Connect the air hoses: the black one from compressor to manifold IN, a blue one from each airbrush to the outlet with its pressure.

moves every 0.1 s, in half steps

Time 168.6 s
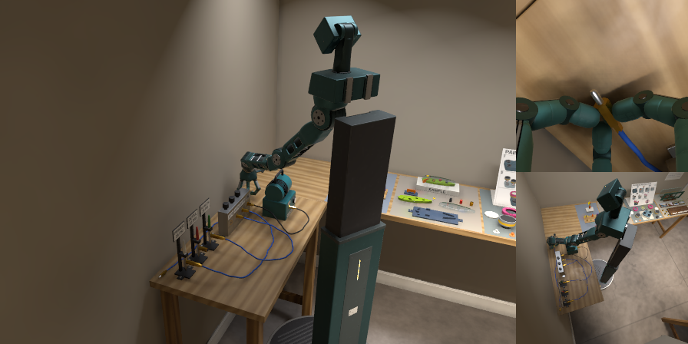C525 R493767748499600500504500400012t500488633i517510636m490506634e535688683

R484416491498504511500i483490489m510494491
R478402491499506515500t500505496i481489487m512493489
R476394491500506519500t500506495i479488485m514492488
R480394492500506519500t500507494i478488484m514492486
R485392493501504521500
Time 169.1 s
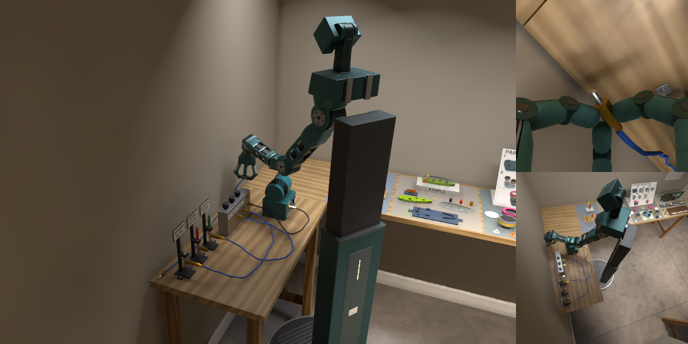C525 R488742746484599501499500400012t500488633i517510636m490506634e539693678

R487392494503502520500
R490390497503500522500
R493390498503498522500
R495392498506498523500
R495394498506498523500
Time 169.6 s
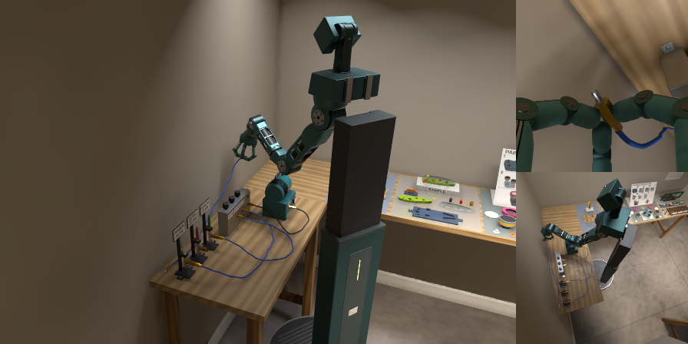C525 R485712744465593505499505400011t500489632i517510636m491505634e540693679

R495394498506498523500
R495392498506498523500
R494394494506500523500
R494394489508500523500
R492394484508498523500
